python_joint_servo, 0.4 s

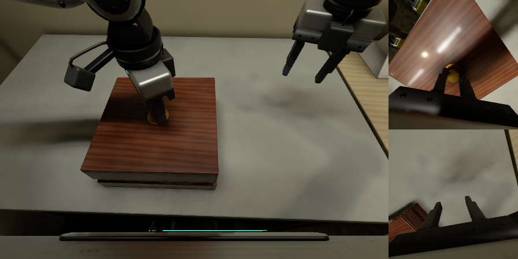R joints 108 55 -101 111 101 -90 75, 410 -229 1000, 0 0 -100, -34 -94 0, 56. L joints 110 31 -105 121 104 -77 26, 330 74 972, -3 -3 -100, 87 50 -4, 27. Torso joints 399. Base. Head 0 58. Camera 109 0 1257, 53 0 -85, 0 -100 0
right.servo_j([1.880, 0.959, -1.761, 1.939, 1.758, -1.566, 1.311])
right.gripper.move(0.056)
left.servo_j([1.914, 0.547, -1.825, 2.120, 1.823, -1.337, 0.453])
left.gripper.move(0.027)
torso.move(0.399)
base.move(0.000, 0.000, 0.000)
head.move(0.000, 1.013)

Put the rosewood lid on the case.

right.servo_j([1.880, 0.959, -1.761, 1.940, 1.758, -1.566, 1.312])
left.servo_j([1.908, 0.536, -1.827, 2.129, 1.814, -1.330, 0.473])
left.gripper.move(0.000)
